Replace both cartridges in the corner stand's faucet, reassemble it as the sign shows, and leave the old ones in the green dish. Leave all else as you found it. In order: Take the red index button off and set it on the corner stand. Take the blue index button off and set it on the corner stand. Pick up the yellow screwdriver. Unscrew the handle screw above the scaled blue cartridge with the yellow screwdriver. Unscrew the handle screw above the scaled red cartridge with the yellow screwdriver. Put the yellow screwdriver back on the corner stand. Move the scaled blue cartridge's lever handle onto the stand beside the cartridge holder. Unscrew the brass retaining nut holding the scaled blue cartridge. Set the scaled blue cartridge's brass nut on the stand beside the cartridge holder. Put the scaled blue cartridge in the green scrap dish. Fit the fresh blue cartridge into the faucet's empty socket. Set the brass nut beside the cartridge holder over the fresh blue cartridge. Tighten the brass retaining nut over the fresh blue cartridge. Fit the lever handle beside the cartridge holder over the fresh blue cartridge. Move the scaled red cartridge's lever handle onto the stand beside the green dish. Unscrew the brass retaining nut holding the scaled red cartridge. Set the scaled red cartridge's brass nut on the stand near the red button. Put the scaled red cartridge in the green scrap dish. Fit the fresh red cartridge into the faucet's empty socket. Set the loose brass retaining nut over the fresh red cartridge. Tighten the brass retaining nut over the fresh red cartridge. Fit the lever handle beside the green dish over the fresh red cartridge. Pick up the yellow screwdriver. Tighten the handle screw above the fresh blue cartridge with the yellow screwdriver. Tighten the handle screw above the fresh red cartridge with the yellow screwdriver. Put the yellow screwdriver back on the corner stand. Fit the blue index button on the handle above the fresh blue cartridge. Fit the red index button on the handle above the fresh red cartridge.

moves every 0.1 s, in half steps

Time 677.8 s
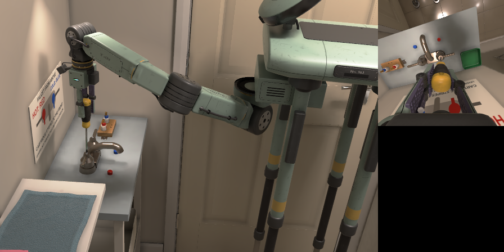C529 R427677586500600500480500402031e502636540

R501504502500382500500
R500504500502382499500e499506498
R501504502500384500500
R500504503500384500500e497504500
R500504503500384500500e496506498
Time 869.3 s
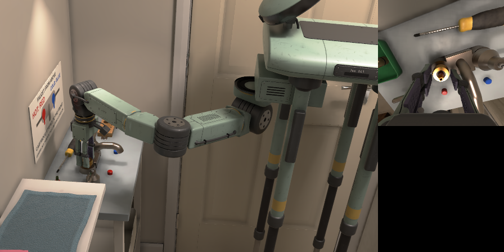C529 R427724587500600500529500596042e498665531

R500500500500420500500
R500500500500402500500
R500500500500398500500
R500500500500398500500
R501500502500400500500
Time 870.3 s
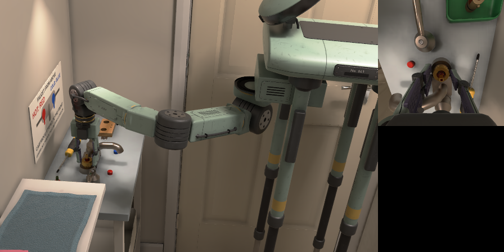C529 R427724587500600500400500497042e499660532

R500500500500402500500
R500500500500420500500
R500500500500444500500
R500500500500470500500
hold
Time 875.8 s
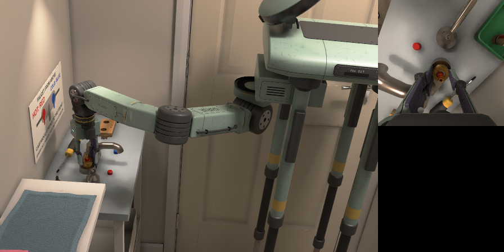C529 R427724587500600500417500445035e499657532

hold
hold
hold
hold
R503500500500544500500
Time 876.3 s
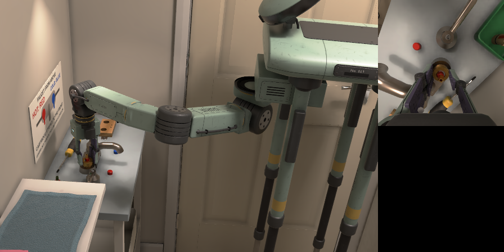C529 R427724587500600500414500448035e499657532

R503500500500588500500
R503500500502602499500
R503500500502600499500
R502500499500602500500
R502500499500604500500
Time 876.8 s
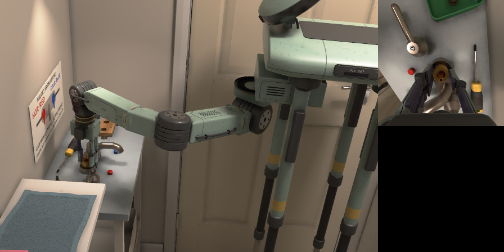C529 R427724587500600500408500540035e499661531

R502500499500602500500
R502500499500602500500
R502500499500604500500
R500500500500602500500
R500500500500604500500
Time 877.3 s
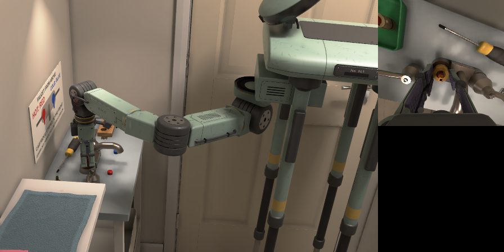C529 R427724587500600500481500598035e498664531

R500500500500596500500
R500500500500580500500
R500500500500558500510
R500500500500530500507
hold
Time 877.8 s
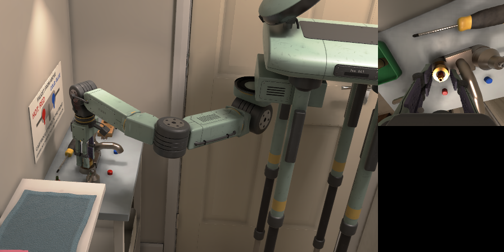C529 R427724587500600500535500594042e498666531

hold
R500500500500500500500
hold
R500500500500492500500
R500500500500456500500
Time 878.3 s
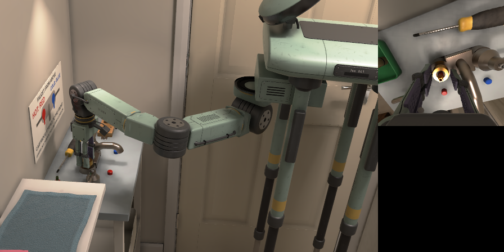C529 R427724587500600500529500596042e498666531

R500500500500420500500
R500500500500402500500
R500500500500400500500
R500500500500398500500
R500500500500398500500
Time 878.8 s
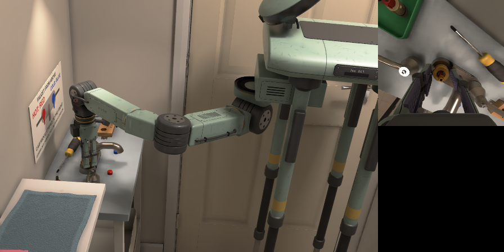C529 R427724587500600500441500581042e498663531

R500500500500400500500
R500500500500398500500
R500500500500400500500
R500500500500398500500
R500500500500398500500
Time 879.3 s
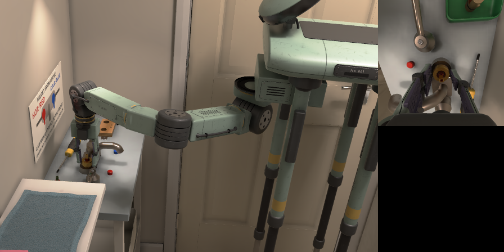C529 R427725587500600500400500497042e499659532

R500500500500402500500
R500498500500420500500
R500500500500444500500
R500500500500468500500
hold
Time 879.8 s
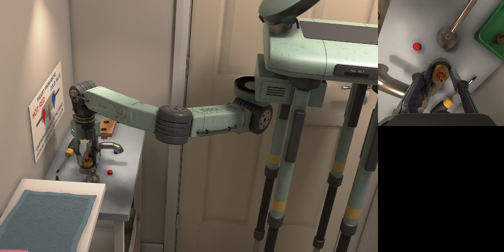C529 R427724587500600500416500445042e499657532

hold
R500500500500502500489
hold
R500500500500500500500
hold
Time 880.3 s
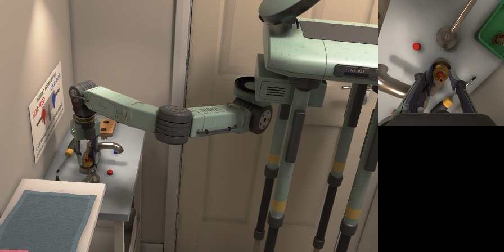C529 R427724587500600500416500446035e499657532

hold
hold
hold
hold
R502500499500542500500
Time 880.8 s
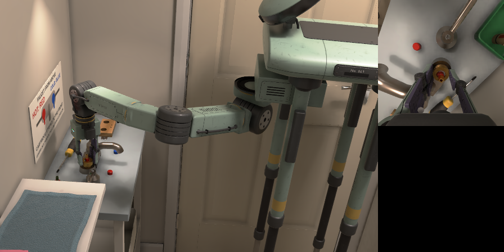C529 R427724587500600500414500449035e499657532

R502500499500586500500
R502500499500602500500
R500500500500604500500
R500500500500600500500
R500500500500602500500
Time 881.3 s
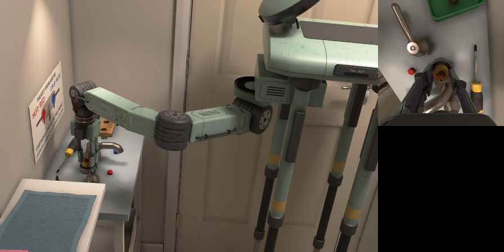C529 R427724587500600500408500540035e499660531

R500500500500602500500
R500500500500600500500
R500500500500600500500
R500500500500602500500
R500500500500600500500
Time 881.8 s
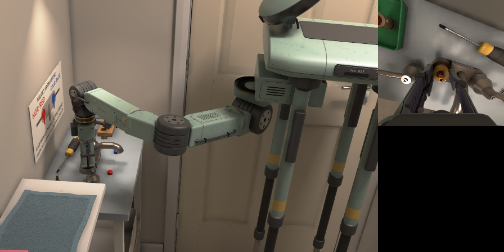C529 R427725587500600500480500598035e498664531

R500500500500598500500
R500500500500582500500
R500500500500558500510
R500500500500532500507
hold
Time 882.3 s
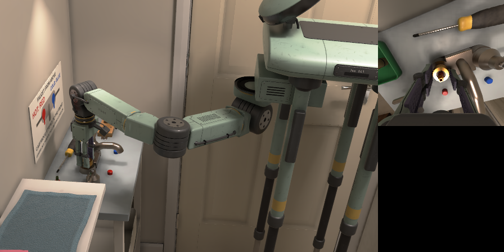C529 R427724587500600500535500594042e498666531

hold
hold
hold
R500500500500492500500
R500500500500458500500
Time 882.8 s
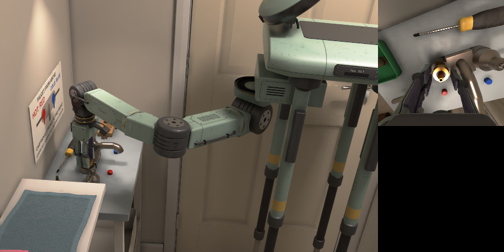C529 R427725587500600500528500596042e498666531

R500500500500420500500
R500500500500402500500
R500500500500400500500
R500500500500398500500
R500500500500398500500
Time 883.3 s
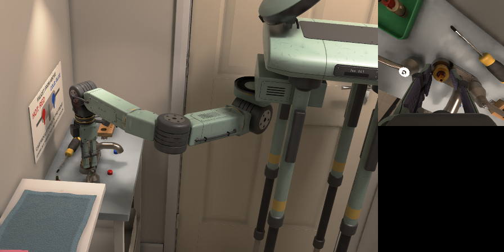C529 R427725587500600500441500581042e498663531

R500500500500398500500
R500500500500398500500e502496499
R500500500500398500500
R500500500500400500500
R500498500500398500500
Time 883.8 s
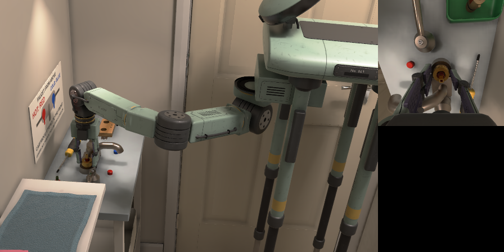C529 R427725587500600500400500497042e498660532

R500500500500404500500
R500500500500420500500
R500500500500444500500
R500500500500468500500
hold
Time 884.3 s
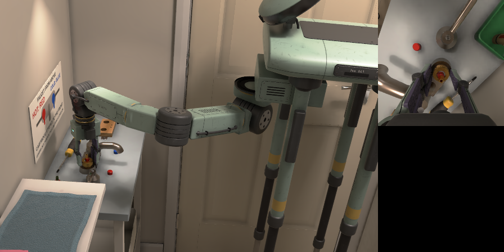C529 R427725587500600500416500445042e499658532

hold
R500500500500502500481
hold
R500500500500500500500
hold
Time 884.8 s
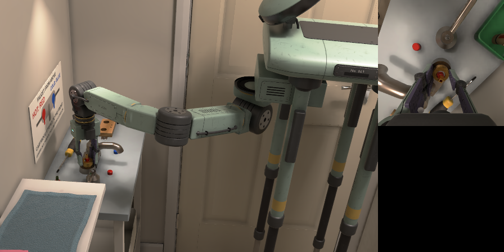C529 R427725587500600500416500446035e499658532

hold
hold
hold
hold
hold
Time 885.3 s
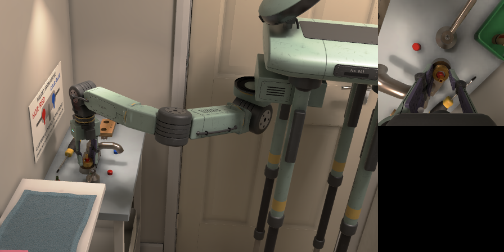C529 R427725587500600500416500446034e499658532

hold
R501500502500542500500
R501500502500584500500
R501502502500598500500
R501502502500600500500
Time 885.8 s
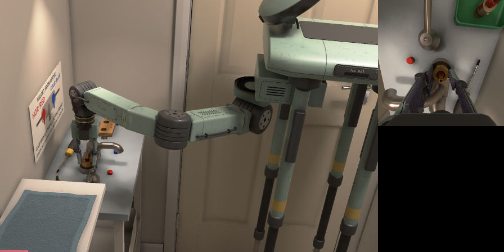C529 R427725587500600500400500502034e498660532

R503502500500602500500
R503502500500598500500
R503502500500592500500
R503500500500582500500
R503500500500576500500
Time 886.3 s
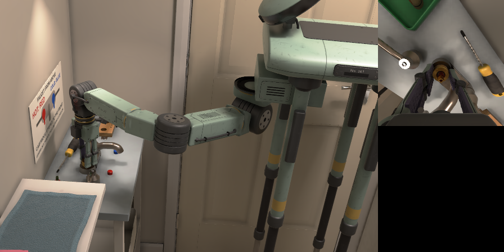C529 R427725587500600500435500576034e498663531

R503500500500574500500
R503500500500574500500
R503500500502572499500
R503500500502548499500
hold
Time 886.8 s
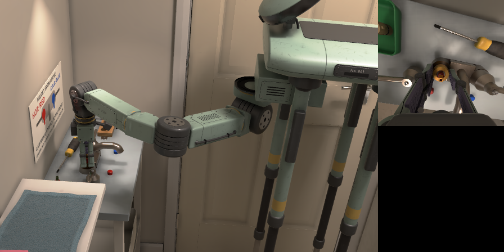C529 R427725587500600501482499598035e498665531

R500500500
hold
R500500500500506500500
R500500500500524500500
R500500500500542500500
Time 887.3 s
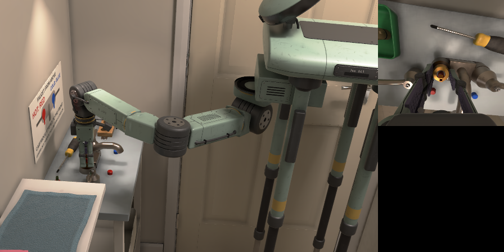C529 R427725587500600500494500600035e498665531

R500500500500550500500
R500500500500550500500
R500500500500534500500
hold
R502500499500504500500
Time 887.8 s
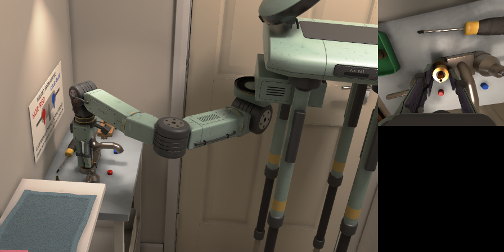C529 R427725587500600500521500598035e498666531

hold
R500500500500502500510
hold
hold
hold
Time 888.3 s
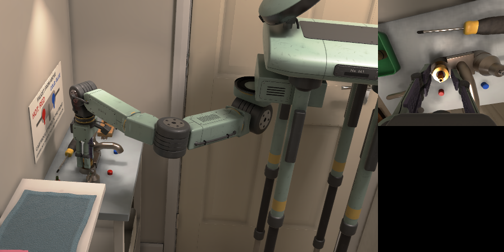C529 R427725587500600500522500598045e498666531

hold
hold
R500462500
R502426499500498500513
R505418493500488500500
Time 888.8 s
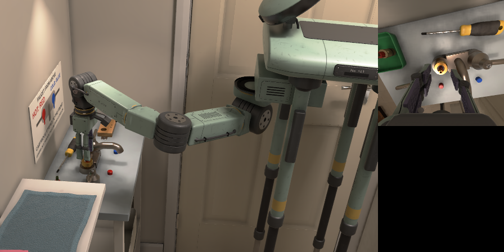C529 R427714587500600500520500598046e498662531

R507432484500474500500
R509460477500444500500
R512480474500414500500
R514494470500402500500
R513500466500400500500
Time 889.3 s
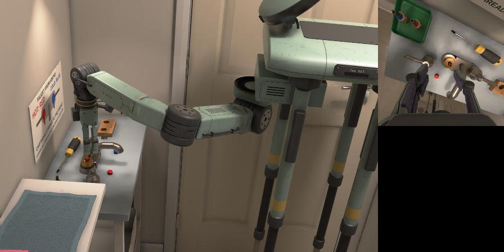C529 R430706579499600500454500589058e504654528

R513500466500400500500
R515500466502400499500
R514504467502400499500
R512508471500406500500
R510518475499426498500
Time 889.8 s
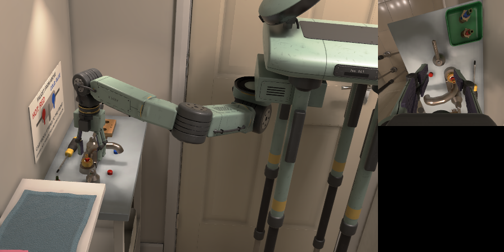C529 R434708571500600500402500517058e511650524

R507526481499452498500
R504532489500476500500
R503534495
R502526499
R500516500
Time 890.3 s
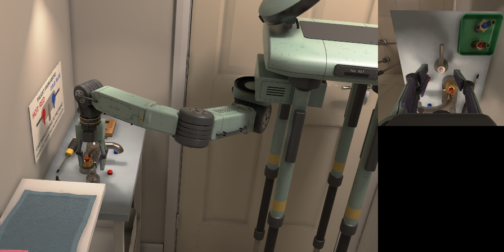C529 R435716568500600500400500501058e513652522

hold
hold
hold
R501536504500502500500
R501568507500504500500
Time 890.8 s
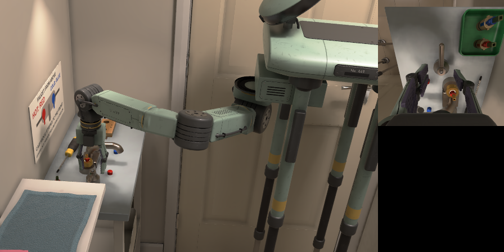C529 R435721569500600500400500503058e512654522

R500564506
R500548503
R500528500
R500516500
R500508500
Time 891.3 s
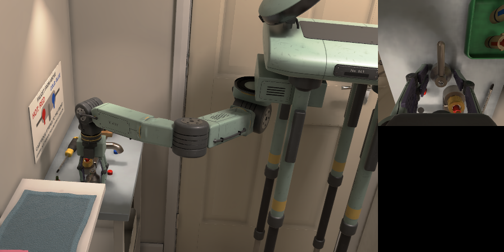C529 R435731570500600500400500503058e511659521

hold
hold
R500500497500500500475
hold
R500500500
hold
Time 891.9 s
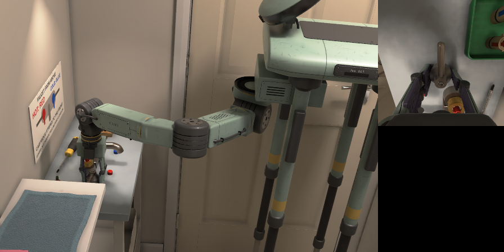C529 R435731570500600500400500503045e511660521

hold
hold
hold
hold
hold
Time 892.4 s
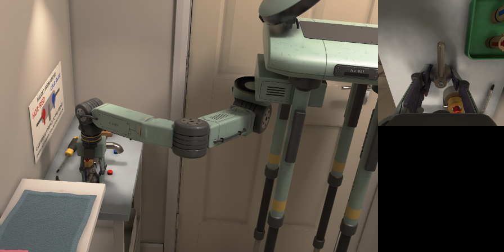C529 R435731570500600500400500503044e511660521

hold
R500462500
R500424500
R498408504
R491418518
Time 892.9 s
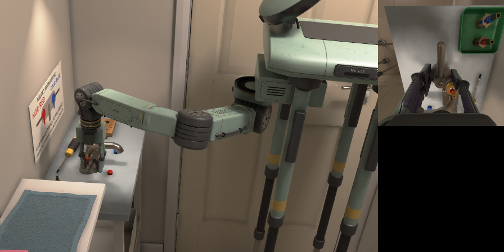C529 R435716570500600500400500503044e512653522

R473448555
R461486586500498500500
R464516578500496500500
R478532548
R490536519
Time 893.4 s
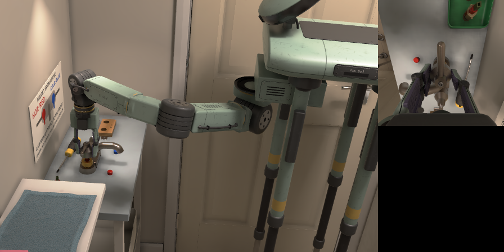C529 R427716587500600500400500502044e500652533

R497534505
R500524500
R502514499
hold
R500502500
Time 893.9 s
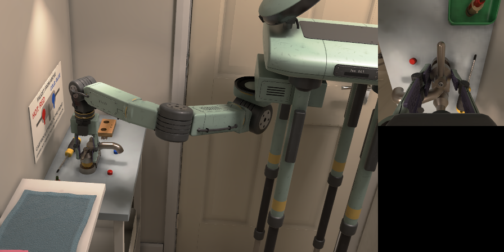C529 R427721587500600500400500501044e499655533

hold
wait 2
R500504500
R500508500
R500512500
R500510500
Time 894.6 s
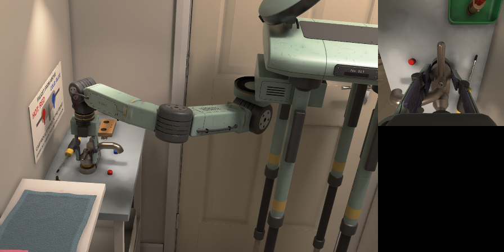C529 R427722587500600500400500502044e499656532

R500508500
R500508500
hold
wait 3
R502500499
R502502499
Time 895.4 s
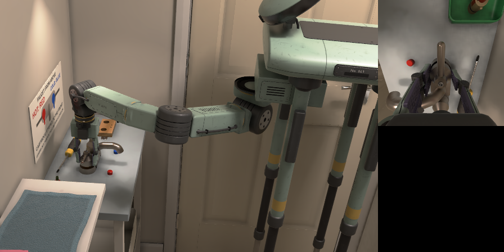C529 R427724587500600500400500502044e499656532

R502504499
R502506499
R500506500
R500508500
R500508500
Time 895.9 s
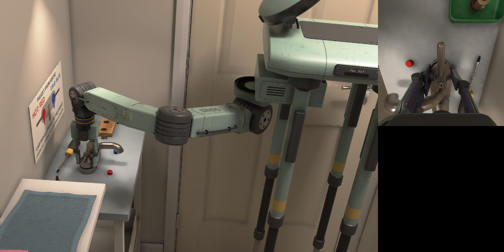C529 R427726587500600500400500501044e499657532

hold
hold
R500504500500500500514
hold
hold
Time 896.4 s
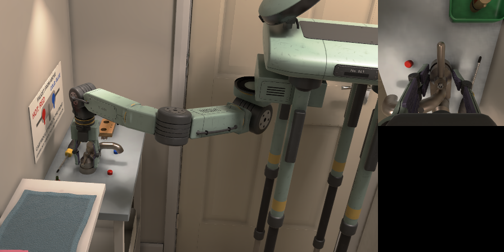C529 R427726587500600500400500501056e499658532

hold
hold
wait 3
R500462500
R498424501500500500492
R495408510
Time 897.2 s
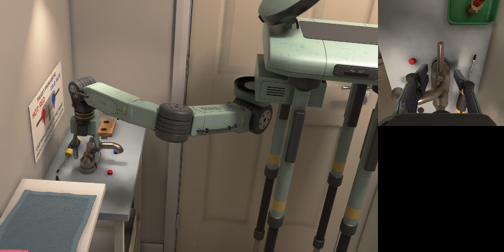C529 R426718587500600500400500502058e499654533

R488420523500502503500
R468450558499508508500
R452482591499512511500
R445498608500512513500
R447506601502510514500
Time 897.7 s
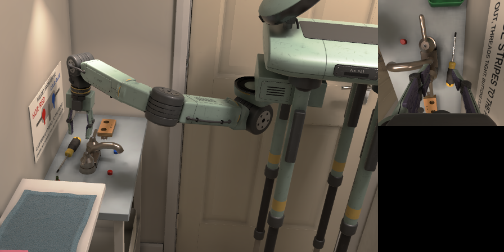C529 R417706605492600501401492509050e491649546

R458522578500508513500
R472540550501506510500
R487544524
R497538505
R499526498
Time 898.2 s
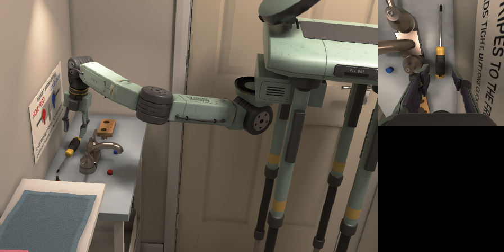C529 R411715617486599502402486513050e484654553

R502516499
hold
R500502500
hold
hold
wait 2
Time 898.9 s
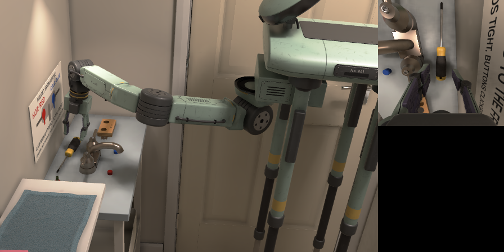C529 R411717617486599502402486513050e484655553

R494532500500502500497
R492562499
R492562499
R493542501
R496524501
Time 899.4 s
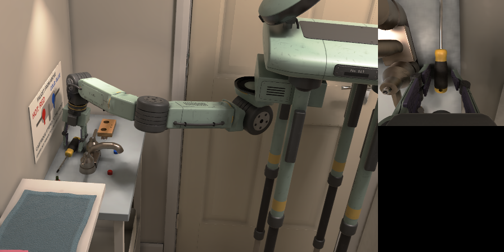C529 R409729617486599502402486514047e483661553

R498514501
hold
R500502500
R500500500500500500471
hold
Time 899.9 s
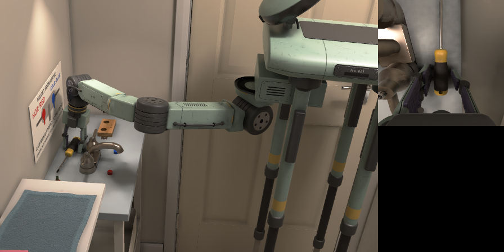C529 R409731617486599502402486514042e482662553

hold
hold
hold
hold
hold
